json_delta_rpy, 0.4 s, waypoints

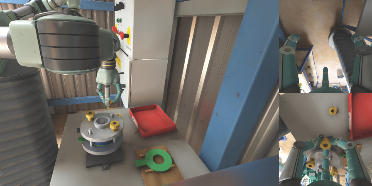R 435 -264 152, -1 0 -100, 51 -86 0, 25, tips 0 -21 146, 17 12 146, -17 11 145. L 439 221 329, 0 0 -100, 21 -98 0, 142, tips 0 82 147, 71 -41 147, -71 -41 147. Base. Camera 235 -782 462, 51 74 -43, 84 -54 5

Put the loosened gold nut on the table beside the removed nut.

{"right": {"position": {"x": 14.1, "y": 58.4, "z": -59.4}, "rotation": {"roll": -0.2, "pitch": -0.4, "yaw": -56.5}, "grip": 0.08, "thumb": {"thumb_x": 0.0, "thumb_y": 13.0, "thumb_z": -5.9}, "index": {"index_x": -17.7, "index_y": -9.5, "index_z": -9.9}, "middle": {"middle_x": 16.8, "middle_y": -8.3, "middle_z": -9.0}}, "left": {"position": {"x": -0.4, "y": 0.1, "z": 0.3}, "rotation": {"roll": -0.1, "pitch": 0.0, "yaw": 0.0}}}
